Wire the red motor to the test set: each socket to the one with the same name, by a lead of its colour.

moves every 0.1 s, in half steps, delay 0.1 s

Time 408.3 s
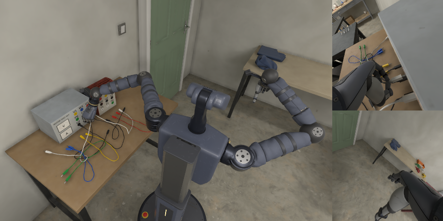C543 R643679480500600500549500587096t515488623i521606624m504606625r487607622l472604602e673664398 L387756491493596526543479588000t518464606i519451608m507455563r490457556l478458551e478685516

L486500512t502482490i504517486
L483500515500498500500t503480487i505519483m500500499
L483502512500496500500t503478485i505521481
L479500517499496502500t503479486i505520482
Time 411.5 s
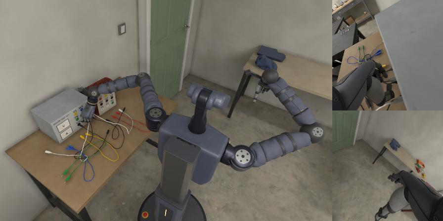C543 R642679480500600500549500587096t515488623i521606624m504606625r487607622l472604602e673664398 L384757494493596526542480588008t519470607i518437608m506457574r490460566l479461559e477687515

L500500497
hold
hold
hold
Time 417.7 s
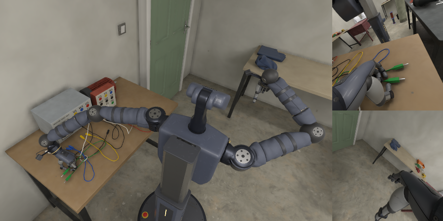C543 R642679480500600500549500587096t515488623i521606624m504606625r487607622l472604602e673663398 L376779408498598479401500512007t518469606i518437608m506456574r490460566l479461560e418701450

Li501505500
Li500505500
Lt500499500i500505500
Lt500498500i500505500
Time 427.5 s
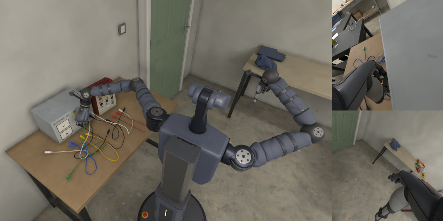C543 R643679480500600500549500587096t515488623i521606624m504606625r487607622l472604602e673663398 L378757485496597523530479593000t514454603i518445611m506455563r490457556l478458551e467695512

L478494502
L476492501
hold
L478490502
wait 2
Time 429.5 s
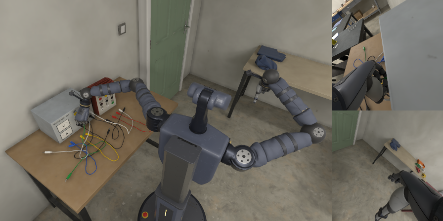C543 R643679480500600500549500587096t515488623i521606624m504606625r487607622l472604602e673663398 L378757485496597523529479593000t514454603i518445611m506455563r490457556l478458551e466695512

L479496507
L485500506
L487500507499506502500
L485500509
L482500509500502500500
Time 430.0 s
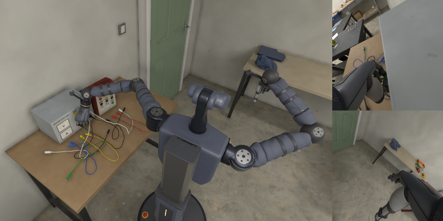C543 R643679480500600500549500587096t515488623i521606624m504606625r487607622l472604602e673663398 L378757485495597522531480593000t514454603i518445610m506455563r490457556l478458551e467695512

L481500511
hold
hold
L485500509
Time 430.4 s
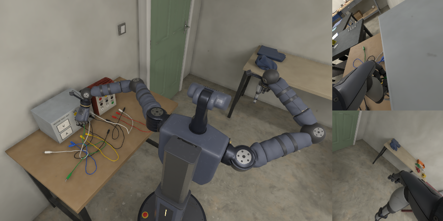C543 R643679480500600500549500587096t515488623i521606624m504606625r487607622l472604602e673663398 L378758485496597523530480593000t514454602i518445610m506455563r490457556l478458551e467696512

L488502508499504502500
L487502510
L486500512
L484498510500502500500t507479483
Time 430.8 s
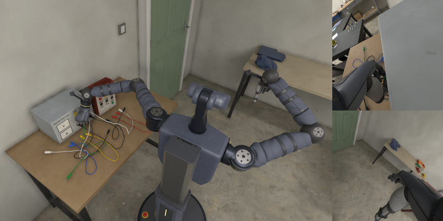C543 R643679480500600500549500587096t515488623i521606624m504606625r487607622l472604602e673664398 L378758485496597523530480593000t515454604i519448608m506455563r490457556l478458551e467696512

L483496512t508479481i507527477
hold
hold
Lt508478480i507526476
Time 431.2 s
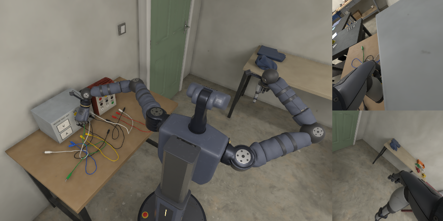C543 R642679480500600500549500587096t515488623i521606624m504606625r487607622l472604602e673663398 L377759486496597523530479593000t514454604i520452607m507455562r490457556l478458551e466696512

Lt508477480i506523477
hold
Li506521478
L491490505t512480482i506520479
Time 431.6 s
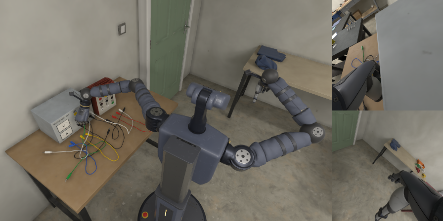C543 R642679480500600500549500587096t515488623i521606624m504606625r487607622l472604602e673663398 L377759486496597523530479593000t511449603i520456605m507455561r490457556l478458551e466696512

L492492504t512480483
hold
L492490504
Le496490499
L493490505
L494490508
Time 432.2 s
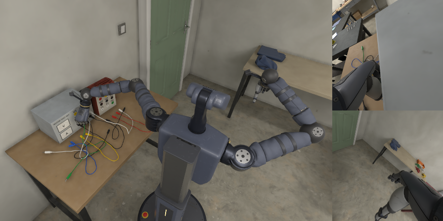C543 R642679480500600500549500587096t515488623i521606624m504606625r487607622l472604602e673664398 L377759486496597523530479593000t511448603i520456605m507455561r490457556l478458551e466695512

L494494508
L493494505
L492494504
L490494502
L492492504
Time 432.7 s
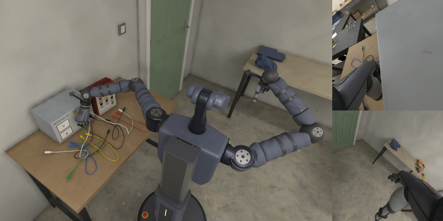C543 R642679480500600500549500587096t515488623i521606624m504606625r487607622l472604602e672664398 L377759486496597523530479593000t511448603i520456605m507455561r490457556l478458551e466695512

Li505519480
L493492505
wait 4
L493490505
L493488505
L494490508
L494492508
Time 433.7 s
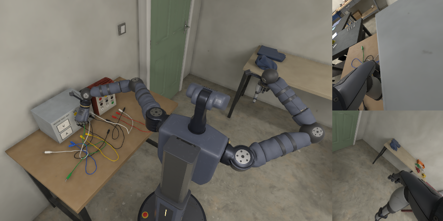C543 R642679480500600500549500587096t515488623i521606624m504606625r487607622l472604602e672664398 L377759486496597523530479593000t511447603i520456605m507455561r490457556l478458551e466695512

L493494505
L492496504
L490494502
L490492502
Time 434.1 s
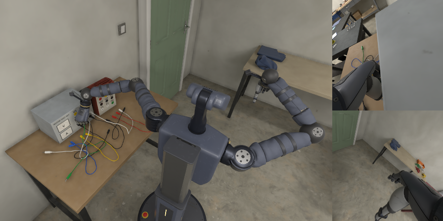C543 R642679480500600500549500587096t515488623i521606624m504606625r487607622l472604602e672664398 L377759486496597523530479593000t511447603i520456605m507455561r490457556l478458551e466695512

hold
L493492505
hold
hold
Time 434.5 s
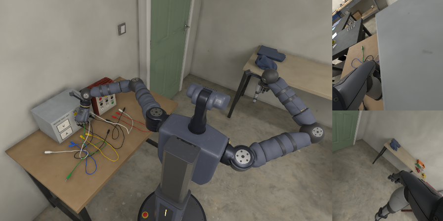C543 R642679480500600500549500587096t515488623i521606624m504606625r487607622l472604602e672664398 L377759486496597523530479593000t511447603i520456605m507455561r490457556l478458551e466695512

hold
L500490500t510485486i504517483
L508490493t510488489i504515486
L519488482497504500500t509489491i503513488
L530486473t509491492i503512489
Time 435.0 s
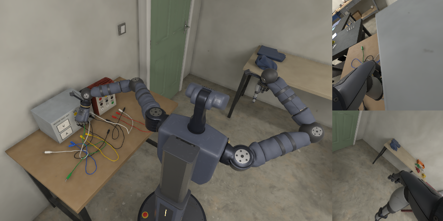C543 R641679481500600500549500587096t515488623i521606624m504606625r487607622l472604602e672664398 L379759485496597523532480593000t511448603i521457605m507455562r490457556l478458551e468694513

L539486464499502502500t509491493i503510490
L539490464t508492495i502508493
L535492469500502500500t508493495
L530494473500502500500
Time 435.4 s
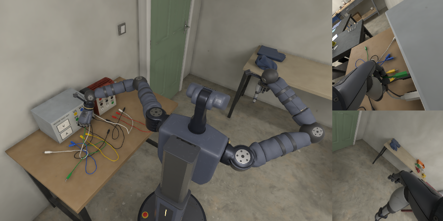C543 R642679480500600500549500587096t515488623i521606624m504606625r487607622l472604602e672664398 L386758479496597523534480592000t511450603i521457605m506455563r490457556l478458551e473693514

L523494478t508492495
L518496484500500500500
L512498489
hold
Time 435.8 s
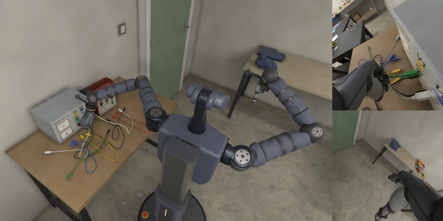C543 R642679480500600500549500587096t515488623i521606624m504606625r487607622l472604602e672664398 L389757476496597522535480592000t511450603i521457604m506455563r490457556l478458551e475692515

hold
hold
hold
hold
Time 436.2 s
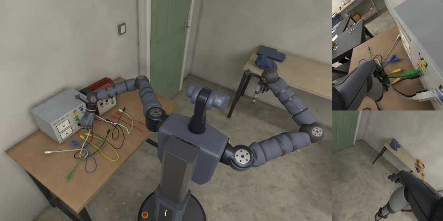C543 R642679480500600500549500587096t515488623i521606624m504606625r487607622l472604602e672664398 L389757476496597522534480592000t511450603i521457604m506455563r490457556l478458551e475692515

L501498498
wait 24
Lt508494496i501505495m500500501r500500501
Lt506503501i500495500m500502503r500501504l500501501
Lt506516503i498483502m500500506r500504505l501502505
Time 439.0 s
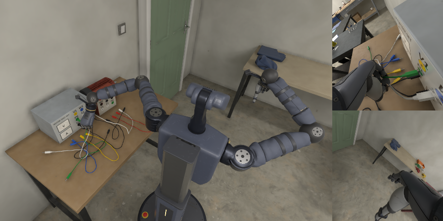C543 R642679480500600500549500587096t515488623i521606624m504606625r487607622l472604602e672664398 L389757476497597522534480592000t511450603i521457604m506455563r490457556l478458551e475692515

Lt505521504i497478503m500499508r500502508l501503506
L500500500t502519504i496478504m500499507l501501506
Lt505512503i496482502m500500506l500500504
Li497490501m500501504r500500502l500500502
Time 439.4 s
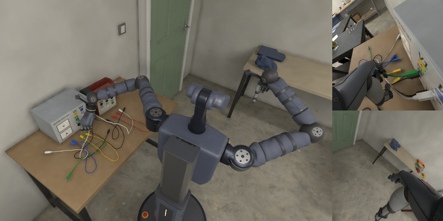C543 R642679480500600500549500587096t515488623i521606624m504606625r487607622l472604602e672664398 L389757476497597522534480592012t515471606i517433608m507456573r490459565l479461558e475692515

Lm500501503l500500501
L498498499502502501500i499498500
L495496503500504503500i499501500m500500499
L489494507502506504500i500502500
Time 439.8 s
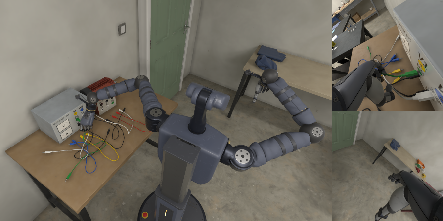C543 R642679480500600500549500587096t515488623i521606624m504606625r487607622l472604602e672664398 L388757476496597523536480591015t518472606i517428608m506456575r490460566l478461559e475692515

L484494510503510505500i500503500
L479496514505510507500t500497500i501505499
L473496517504510508500i501505499
L473498517503508505500t500498500i501505500
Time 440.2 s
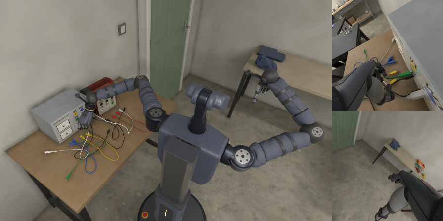C543 R642679480500600500549500587096t515488623i521606624m504606625r487607622l472604602e672664398 L384756479493596526543479588011t518470606i517433608m507456574r490460566l478461559e474691515

L473502517i500504500
L476504514502502501500i500501500
L481504511t500497498i501505498m500500499r500500499
L489502507t499500500i500501500m499500500r501500500
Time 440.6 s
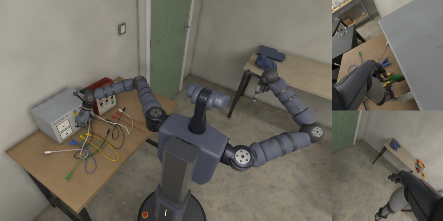C543 R642679480500600500549500587096t515488623i521606624m504606625r487607622l472604602e672664398 L379756482493596527545479587007t518469606i518437607m507456574r490460566l478461559e471692514

L495500503t500497498i500505498m500500499r500500499
Lt500501501i500499501m500500501r500500501
Li500499501
Lm500500501
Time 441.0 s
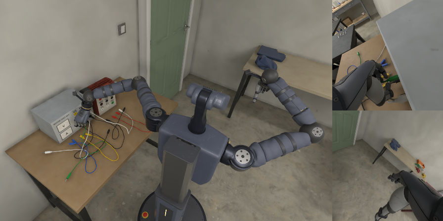C543 R642679480500600500549500587096t515488623i521606624m504606625r487607622l472604602e672664398 L378757483493596527545479587005t517468606i518439607m506457574r490460566l479461559e470692513

Lt500496500i500505500
Lt500495500i500505500
Li500505500
Li501505500
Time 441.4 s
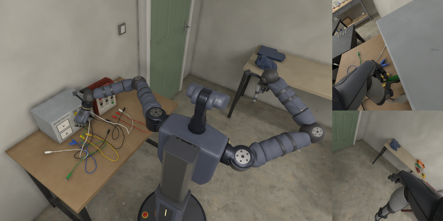C543 R642679480500600500549500587096t515488623i521606624m504606625r487607622l472604602e672664398 L378757483493596527545479587000t517465606i518442608m506457574r490460567l479461559e470692513

Lt500499500i501505500
Lt500499500i501505500
Lt501498498i501504497r500500499
Lt502487491i503513490m500500497r500500497l500500498
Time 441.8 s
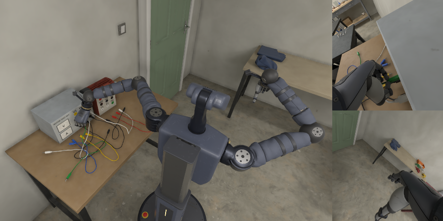C543 R642679480500600500549500587096t515488623i521606624m504606625r487607622l472604602e672664398 L378757483493596527545479587000t518464606i519446608m506457574r490460566l479461559e470692513

Lt504477483i505520482l501500497
L500500500t504473480i506524480m500500497r500500497
L499500502m500500497r500500497l501499497
L495498503t504476483i505522483m500500497r500500497
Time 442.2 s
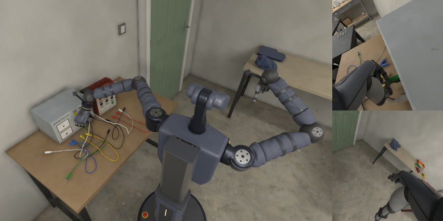C543 R642679480500600500549500587096t515488623i521606624m504606625r487607622l472604602e672664398 L378757483493596527545479587000t517462606i519447607m507456571r490460563l479461556e470692513

L493496505t503480486i504519486m500500497r500500497l500500498
L491498508499498502500m500500497r500500497l500500498
L490500510t504477483i505522483m500500497l500500498
L490500510t505475481i506524481m500500497r500499497l500499498
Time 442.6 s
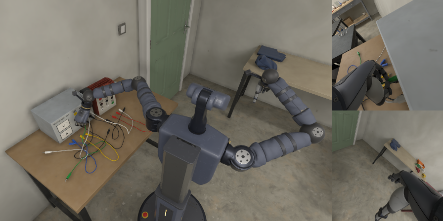C543 R643679480500600500549500587096t515488623i521606624m504606625r487607622l472604602e672664398 L378757483492596526544480587000t516462606i519447608m507456567r490460559l479460553e470693513

L491498508502500501500t506473478i507526477m500500497
Ll500499499
L492500507t506473478m500499498r499499499l500499499
L491500508
